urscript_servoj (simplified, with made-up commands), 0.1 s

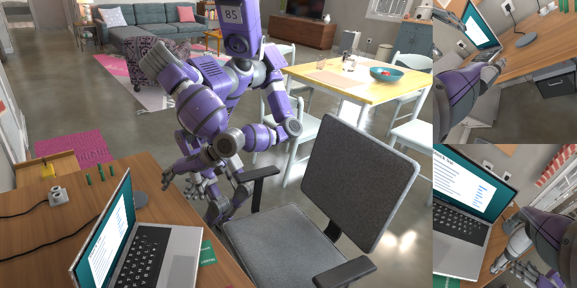R joints 5 128 1 105 -74 96 -15, 346 -488 918, -8 -9 -99, -82 -55 12, 96, tips 15 -12 123, 21 104 125, 4 106 126, -13 107 121. L joints 82 -11 -95 100 -151 58 -145, 236 -311 754, -1 -17 -99, -17 97 -16, 30, tips 55 -104 75, 27 -143 97, 4 -154 102, -18 -145 97. Torso joints 334. Camera 865 -850 1472, -62 59 -52, 68 74 3
right: servoj([0.0795, 2.2379, 0.0148, 1.8245, -1.2915, 1.6756, -0.2571])
right: rq_move(0)
right: set_thumb([0.015, -0.012, 0.123])
right: set_index([0.021, 0.104, 0.125])
right: set_middle([0.004, 0.106, 0.126])
right: set_ring([-0.013, 0.107, 0.121])
left: servoj([1.4385, -0.1957, -1.6656, 1.7370, -2.6428, 1.0117, -2.5378])
left: rq_move(176)
left: set_thumb([0.055, -0.104, 0.075])
left: set_index([0.027, -0.143, 0.097])
left: set_middle([0.004, -0.154, 0.102])
left: set_ring([-0.018, -0.145, 0.097])
set_torso([0.334])

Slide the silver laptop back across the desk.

right: servoj([-0.0869, 2.2292, 0.0952, 1.7963, -1.2584, 1.5800, -0.1570])
right: set_index([0.021, 0.106, 0.124])
right: set_ring([-0.013, 0.106, 0.122])
left: servoj([1.4397, -0.1962, -1.6653, 1.7345, -2.6396, 1.0091, -2.5402])
left: set_middle([0.004, -0.154, 0.101])
